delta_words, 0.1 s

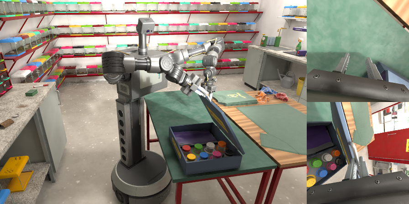R 271 418 1015, 80 58 14, 57 -82 10, 10. L 396 622 1395, 0 100 -1, 51 -1 -86, 46. Base. Camera 799, 0 42 91, 100 0 0

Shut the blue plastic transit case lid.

R left 26 down 18 near 5 tipaway 0 close 3 L near 1 B500500500
